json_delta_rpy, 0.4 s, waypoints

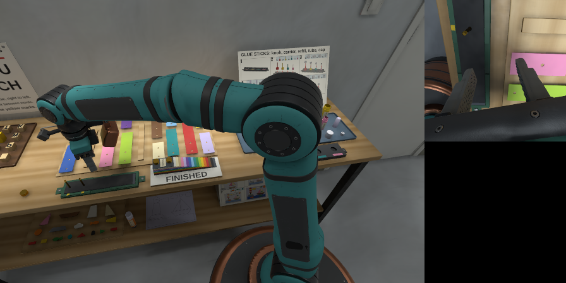R 479 579 863, 0 1 -100, 98 18 0, 54. Camera -89 344 1448, 67 -21 -71, -27 -96 2

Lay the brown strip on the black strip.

{"arm": {"position": {"x": 84.3, "y": -98.2, "z": 5.9}, "rotation": {"roll": -0.2, "pitch": -0.3, "yaw": 33.8}}}
